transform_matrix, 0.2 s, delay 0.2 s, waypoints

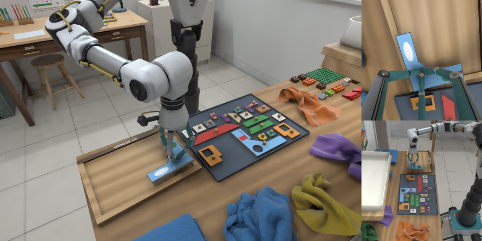R 525 -374 778, 0 0 -100, -74 67 0, 6, tips 0 -11 198, 8 4 199, -8 4 199. Base. Camera 912 -582 1288, -66 39 -64, 52 86 -1
matrix: -0.672 -0.741 0.000 0.525 -0.741 0.672 0.004 -0.374 -0.003 0.003 -1.000 0.778; gripper: 0.006; thumb: 0.000 -0.011 0.198; index: 0.008 0.004 0.199; middle: -0.008 0.004 0.199
base: 0.000 0.000 0.000

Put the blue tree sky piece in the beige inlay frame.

matrix: -0.668 -0.744 -0.002 0.524 -0.744 0.668 -0.002 -0.378 0.003 0.000 -1.000 0.768; gripper: 0.000; thumb: 0.000 0.002 0.193; index: -0.010 -0.005 0.191; middle: 0.009 -0.004 0.191
